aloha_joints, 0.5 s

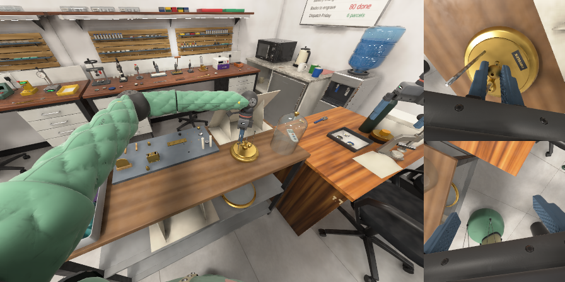R joints 98 85 -82 108 -85 105 -132, 618 -624 322, 1 0 -100, -40 -91 0, 110. L joints 87 14 -94 86 -82 92 -35, 752 -118 95, -23 7 -97, 93 -28 -24, 19. Torso joints 686. Base. Head 4 41. Camera 147 -1 602, 75 5 -66, 7 -100 -1
[1.513, 0.240, -1.644, 1.498, -1.426, 1.611, -0.603, 0.17, 1.714, 1.487, -1.426, 1.890, -1.477, 1.828, -2.311, 1.00, 0.686, 0.000, 0.000, 0.000, 0.068, 0.715]

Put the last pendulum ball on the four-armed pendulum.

[1.506, 0.235, -1.648, 1.498, -1.432, 1.604, -0.597, 0.10, 1.714, 1.487, -1.426, 1.890, -1.477, 1.828, -2.311, 1.00, 0.686, 0.000, 0.000, 0.000, 0.068, 0.715]
